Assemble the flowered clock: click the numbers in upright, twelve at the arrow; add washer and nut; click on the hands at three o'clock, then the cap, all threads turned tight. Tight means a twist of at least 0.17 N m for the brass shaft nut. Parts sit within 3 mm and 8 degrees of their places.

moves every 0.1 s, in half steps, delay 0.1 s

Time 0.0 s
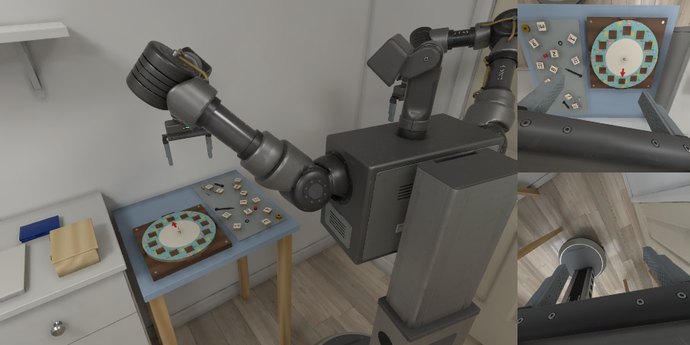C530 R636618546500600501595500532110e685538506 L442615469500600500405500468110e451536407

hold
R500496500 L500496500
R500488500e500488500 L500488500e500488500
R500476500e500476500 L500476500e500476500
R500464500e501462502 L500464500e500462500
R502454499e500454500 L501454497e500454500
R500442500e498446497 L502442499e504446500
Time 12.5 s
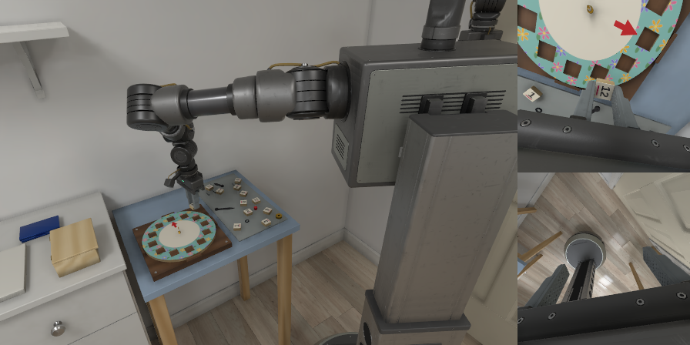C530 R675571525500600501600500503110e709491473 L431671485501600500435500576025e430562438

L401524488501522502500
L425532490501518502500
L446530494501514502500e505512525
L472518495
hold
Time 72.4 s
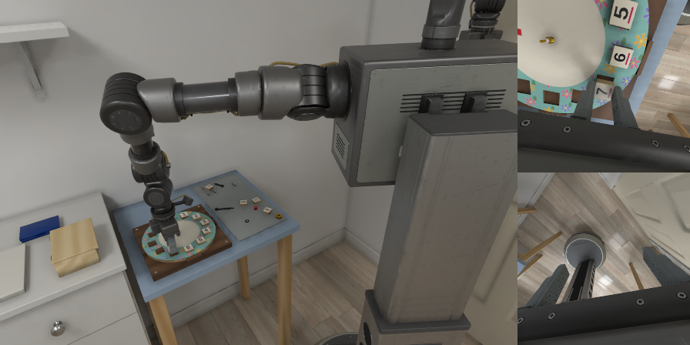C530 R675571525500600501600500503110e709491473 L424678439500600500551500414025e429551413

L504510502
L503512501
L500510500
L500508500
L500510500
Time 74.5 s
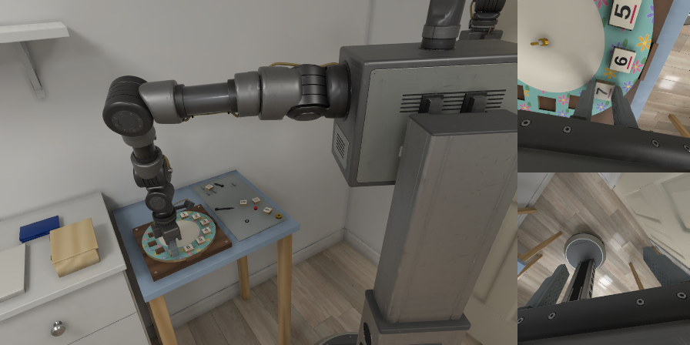C530 R675571525500600501600500503110e709491473 L424682439500600500551500414025e429554416

hold
L502500499500500500511
hold
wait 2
L500490500
L500470500
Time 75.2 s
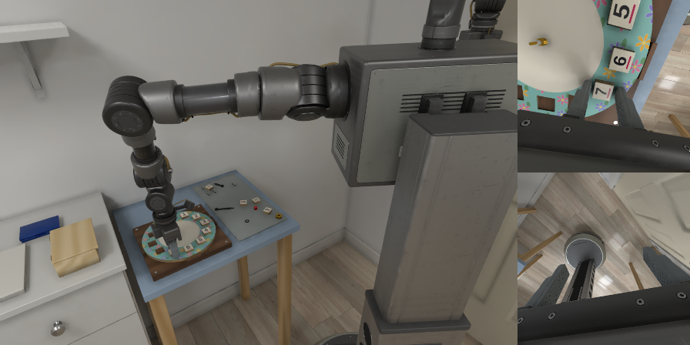C530 R675571525500600501600500503110e709491473 L424682439500600500551500414036e429553416

L505454509500496500500
L516450521500490500500
L533462541500482500500
L547480563499474498500
L562494584499466498500
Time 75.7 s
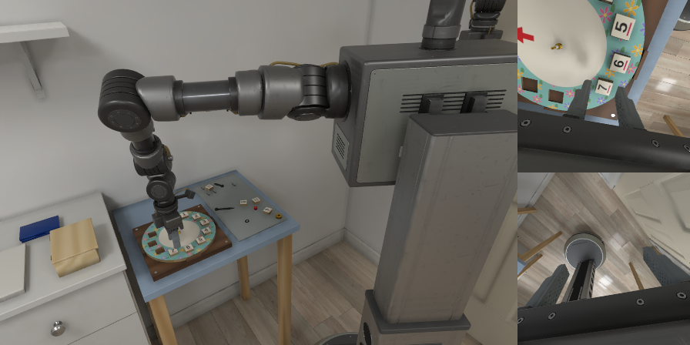C530 R675571525500600501600500503110e709491473 L427673442500600500556501417036e429549411

L571500595500462500500
L574502601500458500500
L575500600500458500500
L574500598500458500500
L577500599500458500500
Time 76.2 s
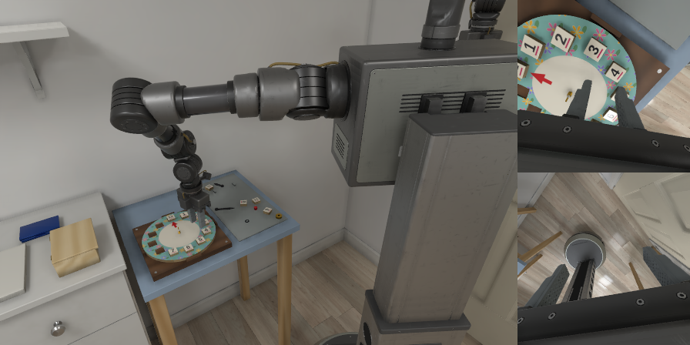C530 R675571525500600501600500503110e709491473 L443672464500600500579500438036e428557425

L577500599500456500500e515534602
L575500600500456500500e522532607
L574504601500458500500
L574514598500458500500
L572524594500460500500
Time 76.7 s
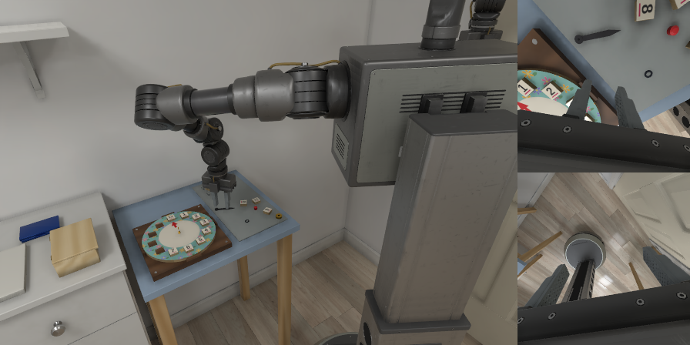C530 R675571525500600501600500503110e709491473 L461672488500600500595500469036e432566448

L566532587500462500500
L557536571500468500500
L541534552500476500500
L525526532500486500500
L510514513
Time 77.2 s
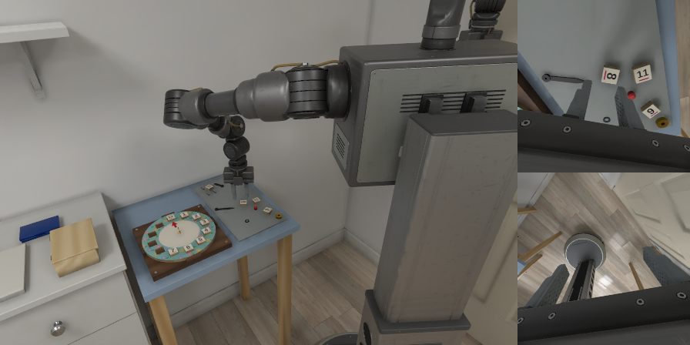C530 R675571525500600500600500503110e709491473 L476679508500600500600500498036e443575470

L502504503
hold
hold
L500510500
L500518500
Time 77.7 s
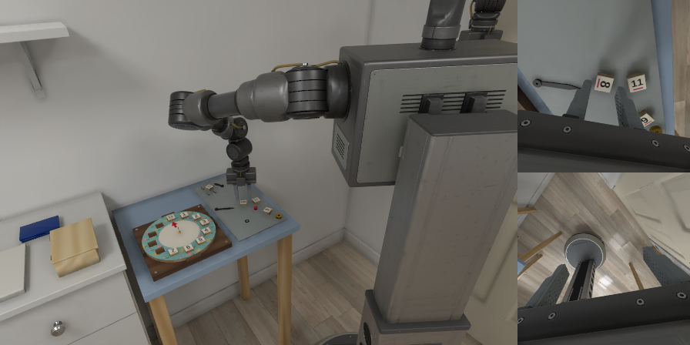C530 R675571525500600501600500503110e709491473 L477681509500600500600500500036e444576472

L500522500
L498520501
L500516500
L500510500
L500504500
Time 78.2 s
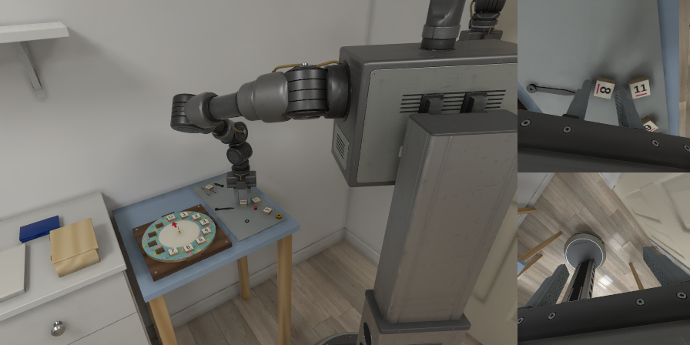C530 R675571525500600501600500503110e709491473 L477686510500600500600500500036e445579472

L500502500500500500464
hold
hold
hold
L502496499
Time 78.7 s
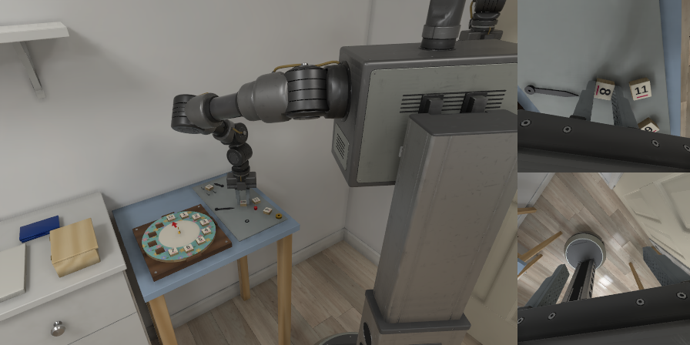C530 R675571525500600501600500503110e709491473 L477687510500600500600500500025e446579473

L502478499
L498458497500498500500
L487444489500490500500
L473440474500478500500
L456444456500460500500
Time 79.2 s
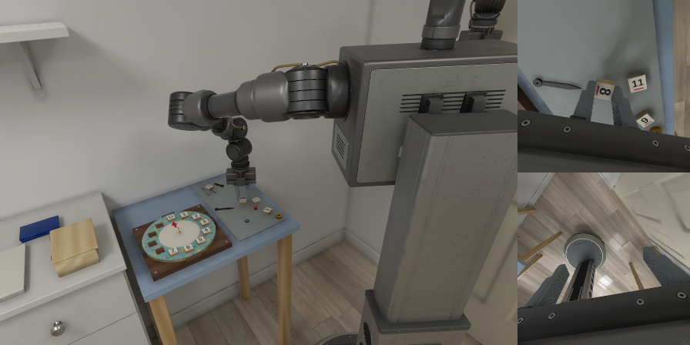C530 R675571525500600500600500503110e709491473 L476680509500600500600500502025e443576471

L441452437500444500500
L429470423500434500500
L423488417500428500500
L419498415499426498500
L419500419500426500500
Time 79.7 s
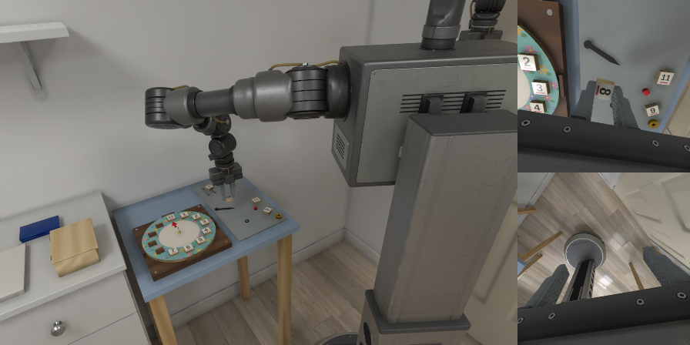C530 R675571525500600500600500503110e709491473 L462671494500600500589500546025e433568452

L418500418500426500500
L420500417500426500500
L420500417500426500500
L420500417500426500500
L421500418500426500500
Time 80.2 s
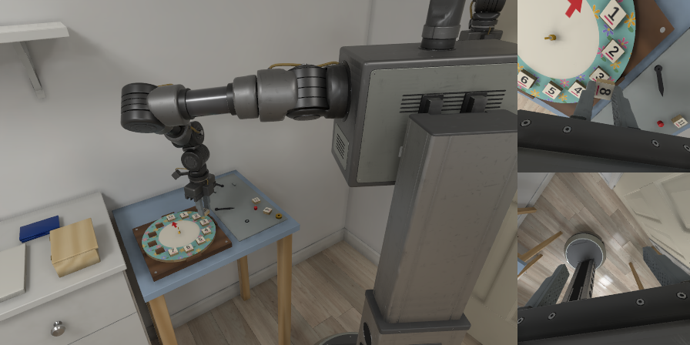C530 R675571525500600500600500503110e709491473 L443671474500600500544500590025e429560431

L419498415500426500500
L420500417500426500500
Re502500499 L421504418500428500500e503478452
L426516423500430500500e502492467
L433528432500438500500
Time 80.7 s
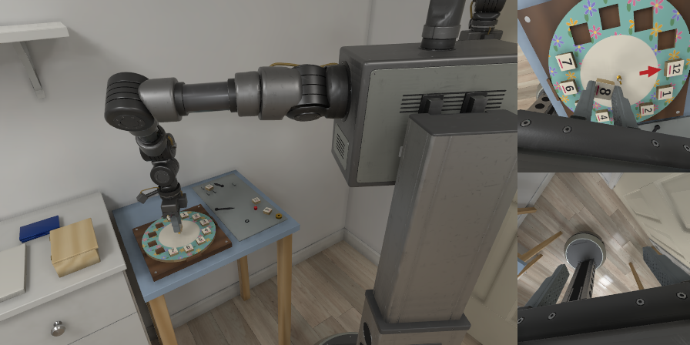C530 R675571525500600501600500503110e709491473 L423671454500600500484500599025e429552417

L449536446498452501500
L464532465498468501500
L483520482500484500500
L493506492
hold
